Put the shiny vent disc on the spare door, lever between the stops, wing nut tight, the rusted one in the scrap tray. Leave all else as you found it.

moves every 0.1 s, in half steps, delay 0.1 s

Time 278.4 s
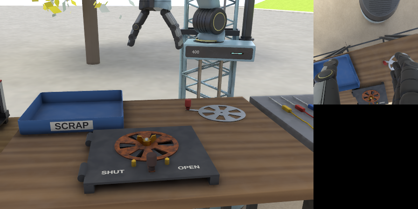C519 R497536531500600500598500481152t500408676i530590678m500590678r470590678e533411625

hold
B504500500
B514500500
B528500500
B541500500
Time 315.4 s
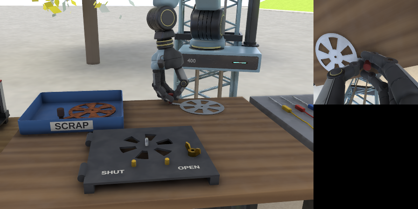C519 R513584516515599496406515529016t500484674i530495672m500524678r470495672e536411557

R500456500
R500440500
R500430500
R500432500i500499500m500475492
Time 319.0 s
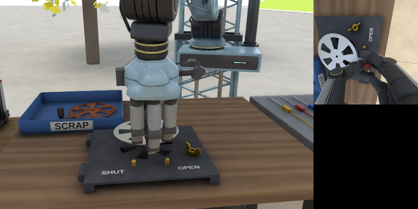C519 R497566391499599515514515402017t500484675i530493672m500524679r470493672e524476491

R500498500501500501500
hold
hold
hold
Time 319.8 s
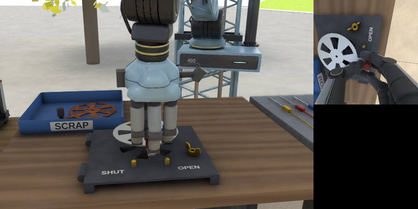C519 R497567391498599516514516402016t500484675i530493672m500524679r470493672e524477491

R501518501
R500518503504500502500
R500514503
R501520501503500500500
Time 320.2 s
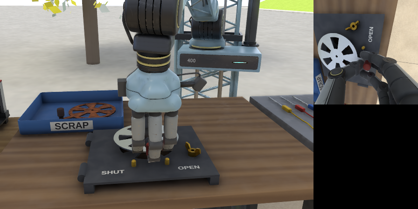C519 R497571391497598518514518403017t500484675i530493672m500524679r470493672e525480489

R500524500
R500524500
R501514501
R500506503
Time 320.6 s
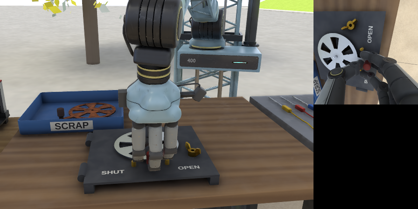C519 R497577391497598518514519403017t500484675i530493672m500524679r470493672e525483488

hold
Rm500471489
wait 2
R500500500500500500500t500511496m500485496
Rt500501500m500499500
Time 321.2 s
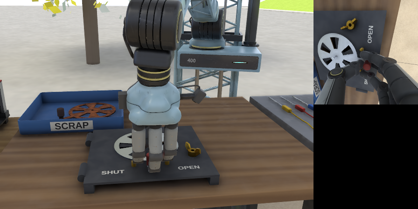C519 R497577391497598518514518403016t500484675i530493672m500524678r470493672e524483488

Rt500499500i500501500m500501500r500501500
hold
Rt500500499i500502500m500501500r500502500
Rt500499499i500502500r500502500
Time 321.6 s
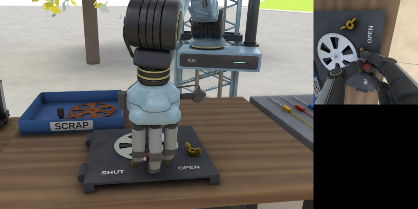C519 R497577391497598518514518403021t500482676i530493672m500526679r470494672e524483489

Rt500495500i500506501m500504500r500506501
Rt500490500i500517504m500508499r500517504
Rt500488500i500524505m500510499r500524505
R500498500t500488500m500510500r500520504
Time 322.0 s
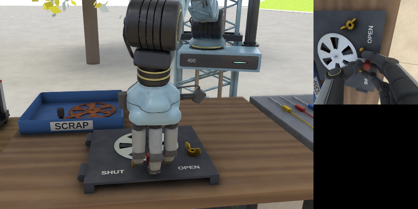C519 R497577391497598518514518403029t500478676i530500673m500530679r470501673e524483488

R500488500t500489500i500521502m500510500r500521502
R501474501t500489500i500520501m500510500r500519501
R501458501t500488500i500519501m500511500r500518501
R503452503500498500500t500488500i500516501m500511500r500515501
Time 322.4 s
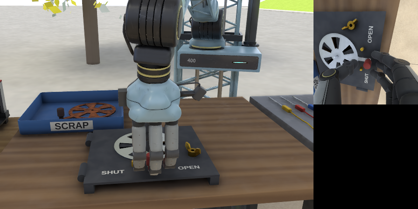C519 R497575391497598518514518403054t500464676i530527678m500542678r470528677e525482489

R511464509497492500500t500491500i500511500m500508500r500511500
R525484518494484500500t500495500r500507500
R542498532492474497500t500498500m500501500
R555506539489468497500m500499500
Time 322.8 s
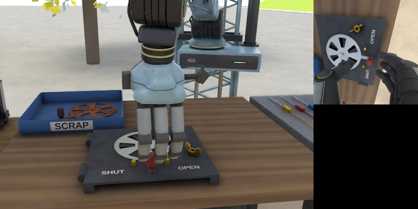C519 R499568393496599516519516403076t500454676i530543678m500553678r470543678e526473492

R562508544487464495500m500498500
R568508551486458494500m500497500
R572510553485454492500m500497500
R559508544488464492500m500497500
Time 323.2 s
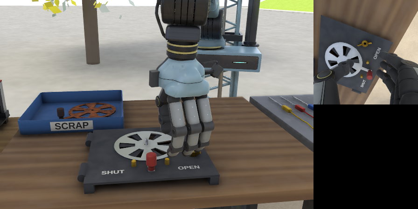C519 R512570402496600506544507411075t500453676i530544678m500551678r470544678e528455503

R538504527492476494500m500497500
R515504511m500496500
hold
R500498500501500499500m500497500
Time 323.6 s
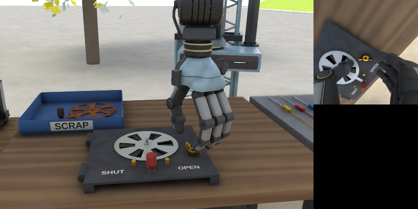C519 R520571408499600499561500421071t500453676i530544678m500548678r470544678e528446510

hold
hold
hold
hold
R500508500t500504500i500497500m500496500r500497500
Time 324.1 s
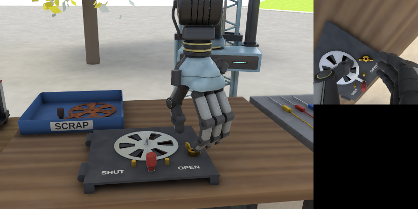C519 R520571408500600500561500421068t500453676i530544678m500545678r470544678e528446510

R500516500t500507500i500493500m500493500r500493500
R500528500t500510500i500490500m500490500r500490500
R500534500t500511500i500489500m500489500r500489500
R500530500t500512500i500488500m500488500r500488500
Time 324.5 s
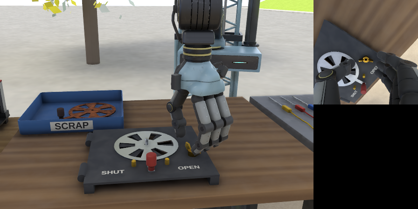C519 R520574408500600500561500421057t500459676i530538678m500539679r470538678e528448508

R500520500t500502500i500499500m500498500r500499500
R500510500500498500500t500503499i500500499m500499499r500500499
R500508500500498500500t500505498i500501499m500497498r500500499
hold
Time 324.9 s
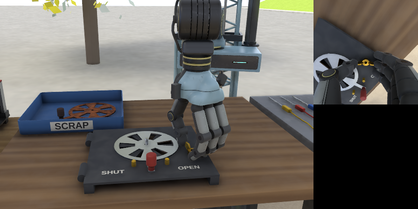C519 R520579408500600500561500421045t500465676i530532678m500534679r470532678e527450507

Rt500506499i500497500m500494499r500497500
Ri500498500
hold
hold
R500500500t500506499i500499500m500493499
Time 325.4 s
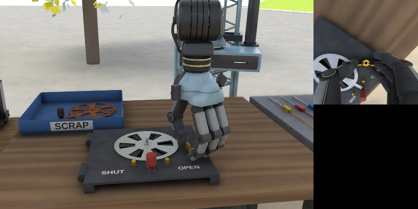C519 R520579408500600500562500421044t500467676i530529677m500534678r470528677e527450507

R500494500
R499484501
R493472504500494500500
R483464508500486500500i500499500m500491499r500499500
R462472515500470500500
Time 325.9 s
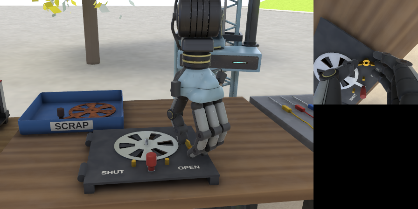C519 R520576408500600500563500422044t500467676i530528677m500535678r470528677e527448508

R441484524500454500500
R423496532500440500500
R416498536500432500500
R420498534500434500500
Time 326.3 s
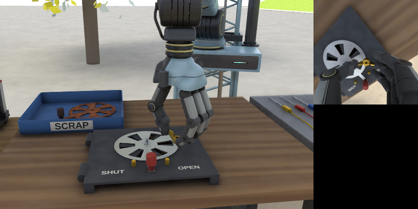C519 R509572413500600500583500445044t500467676i530528677m500534679r470528677e519446513

R429498529500442500500
R451502520500458500500e454506520
R471506513500476500500
R487506506500490500500
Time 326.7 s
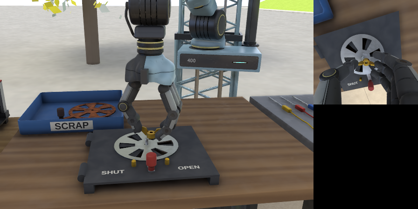C519 R495572419500600499599500483044t500467676i530528677m500534679r470527677e507446519

R497502503
hold
hold
hold
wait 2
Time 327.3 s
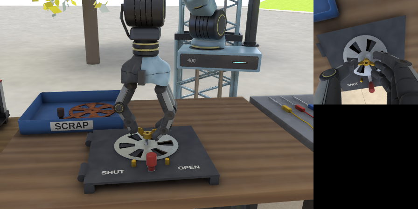C519 R493573420500600499599500487044t500467676i530528677m500534679r470527677e505446520

R499502501
R499504501
R499510501
R500512500500498500500
R500514500
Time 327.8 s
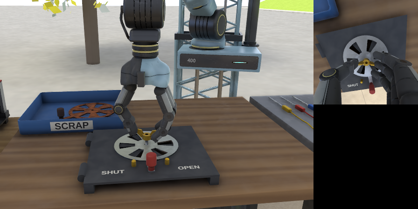C519 R493574420500600500599500488044t500467676i530528677m500534679r470527677e505447520

R500510500
R500506500
hold
hold
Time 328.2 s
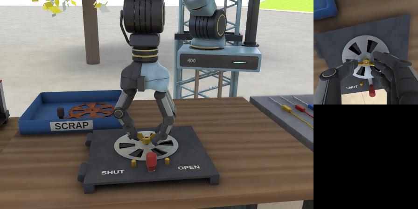C519 R493576420500600500599500488045t500466676i530528677m500535679r470527677e505448519

Rt500505499m500493498
Rt500502500m500498500
Rt500499500m500501500
R500500497i500501500r500501500
R507500481t500499500i500502500m500501500r500502500
R513500464t500499500m500501500
R523500469t500497500i500504500m500503500r500504500
R523500490t500494499i500508500m500506499r500508500
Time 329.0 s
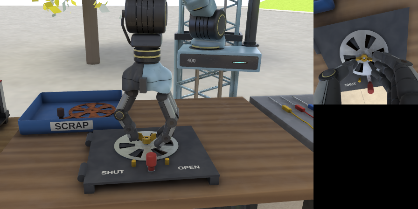C519 R494576415500600500599500488048t500465676i530529677m500536679r470529677e505450516

R513498529500496500500t500495500i500508501m500503500r500508501
R504498555500492500500m500501500
R518500562500490500500r500503500
R542500549501490499500
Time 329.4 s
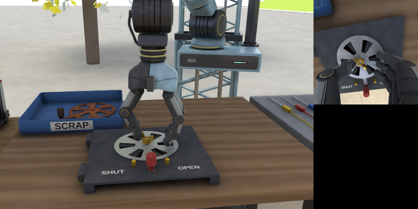C519 R497576421500600500600500492057t500460676i530537678m500540679r470537678e506447518

R560500519501490499500i500501500r500501500
R562500487500490500500m500499499
R543500458500490500500t500502499
R517500441500490500500
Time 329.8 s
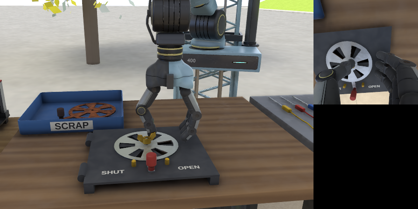C519 R508576424500600500600500499058t500457676i530538678m500539678r470538678e510443521

R479502444501490499500t500503499
R452502459500490500500
R438502491500490500500
R439500523500490500500
